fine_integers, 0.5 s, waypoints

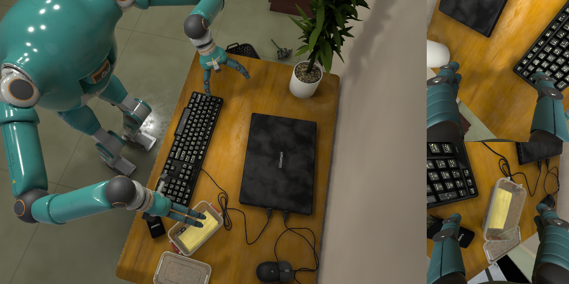R 659 -250 98, 45 25 -86, 87 8 48, 126, tips 0 -75 146, 12 74 147, -12 74 147. L 540 208 104, 48 1 -88, -61 -72 -34, 126, tips 0 75 146, 12 -74 147, -12 -74 147. Camera 865 -372 1037, -24 35 -91, 85 53 -2
65933,-24977,9849,18639,21679,7466,12610,0,-7489,14558,1152,7363,14674,-1151,7363,14674,54048,20799,10371,-26618,10723,-6691,12610,0,7470,14563,1152,-7407,14654,-1151,-7399,14678

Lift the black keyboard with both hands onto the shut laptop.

65870,-24844,8627,18642,21676,7457,12610,0,-7487,14560,1152,7360,14675,-1151,7360,14675,47787,21488,8918,-24306,15439,-5860,12610,0,7516,14543,1152,-7410,14652,-1151,-7434,14665
